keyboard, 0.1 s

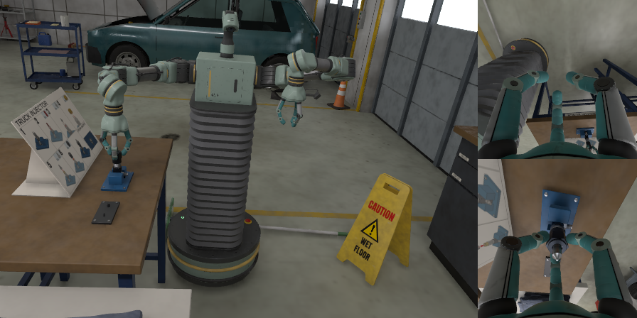R -392 593 1242, 0 100 1, 96 0 -30, 32, tips 0 -23 146, 17 15 146, -24 9 147. L 247 488 1436, 0 100 0, 46 0 -89, 33, tips 0 24 146, 21 -12 147, -22 -13 147. Base. Camera 711, 4 42 91, 100 -8 0

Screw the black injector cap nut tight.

R> a1 r7 w1 z13 thumb 0 -6 0 index 8 2 0 middle -2 3 0
